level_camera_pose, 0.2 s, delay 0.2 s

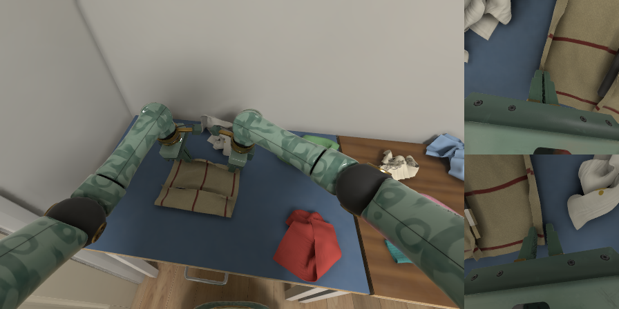R 1 584 408, -20 98 7, 17 -4 98, 17. L -151 577 435, 23 97 10, -16 13 -98, 2. Base. Head 0 52. Camera 1383, 0 79 62, 100 0 0
R500646352480598507517496598017 L462644359523597510484513402002 B500500500 E500500

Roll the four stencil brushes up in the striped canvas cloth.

R500646352480598507517496598011 L462644359523597510484513402004
